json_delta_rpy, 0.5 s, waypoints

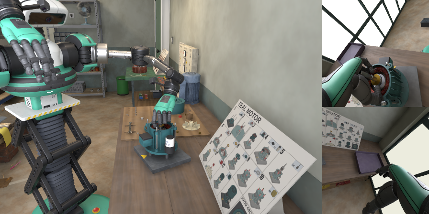R 461 -212 424, 0 0 -100, 100 0 0, 96, tips 15 -12 123, 21 106 124, 4 106 125, -13 107 122, -28 104 102. L 548 193 143, 1 -2 -100, -17 99 -2, 24, tips 16 -20 106, 17 -72 107, 6 -44 65, -10 -41 59, -22 -40 54. Base. Camera 1041 -469 539, -56 75 -35, 80 60 0

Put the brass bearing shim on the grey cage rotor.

{"right": {"position": {"x": -0.3, "y": 0.1, "z": 0.1}}, "left": {"position": {"x": -2.1, "y": 0.5, "z": 18.8}, "rotation": {"roll": 0.1, "pitch": 0.1, "yaw": -0.1}, "grip": 0.24, "thumb": {"thumb_x": 0.5, "thumb_y": 0.0, "thumb_z": 0.0}, "index": {"index_x": -0.3, "index_y": -1.0, "index_z": -0.1}, "middle": {"middle_x": -0.1, "middle_y": 0.1, "middle_z": 15.1}, "ring": {"ring_x": 0.1, "ring_y": 2.0, "ring_z": 5.6}, "little": {"little_x": 1.2, "little_y": 2.7, "little_z": 3.9}}}
